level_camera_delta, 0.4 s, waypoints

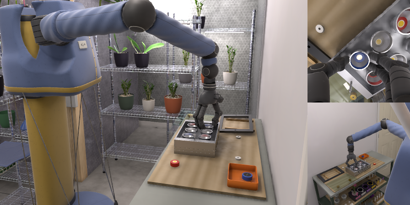R 257 470 1329, 0 100 -1, -87 0 -50, 45, tips 0 -34 176, 15 33 178, -15 34 178. Base. Camera 551, 0 26 97, 100 1 0

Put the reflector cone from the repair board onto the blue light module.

R501502499500500500485t500509498i500493498m500493499 B500500500
